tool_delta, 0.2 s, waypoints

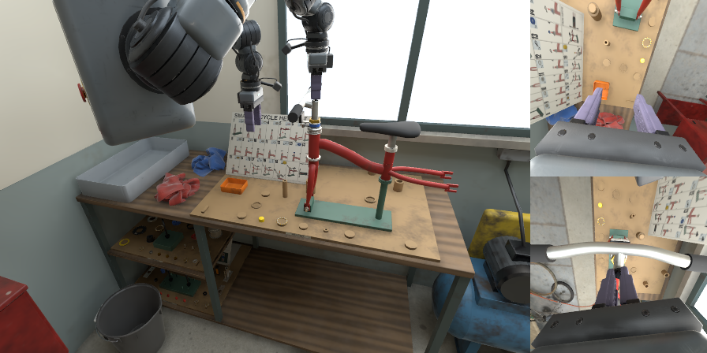R 143 237 899, 0 100 0, 8 0 100, 11. L -59 351 969, 0 100 0, -33 0 -95, 56. Base. Camera 698, -3 50 86, 100 6 0

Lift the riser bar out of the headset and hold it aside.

R500500499500500470511 L500500500 B500500500
